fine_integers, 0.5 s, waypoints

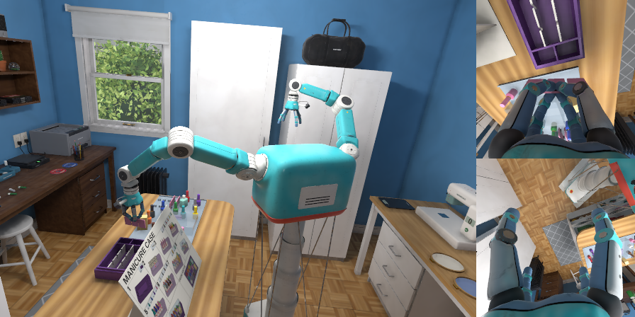R 394 -141 524, 0 0 -100, 0 100 0, 126, tips 0 -73 123, 72 0 123, 0 72 123, -72 0 123. L 146 742 148, -4 -5 -100, -8 100 -5, 4, tips 0 9 122, 8 0 123, 0 -9 122, -9 0 123. Base. Camera -978 747 824, 87 -37 -33, -36 -93 8
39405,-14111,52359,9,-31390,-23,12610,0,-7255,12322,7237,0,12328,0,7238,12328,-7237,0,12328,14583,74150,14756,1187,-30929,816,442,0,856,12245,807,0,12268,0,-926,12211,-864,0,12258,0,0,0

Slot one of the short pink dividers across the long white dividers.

39420,-14099,52345,4,-31382,-22,12610,0,-7253,12323,7235,0,12329,0,7235,12329,-7235,0,12329,6735,78394,11599,5037,-30494,880,0,0,-130,11706,-756,0,11270,0,516,11331,769,0,11233,12,1,0
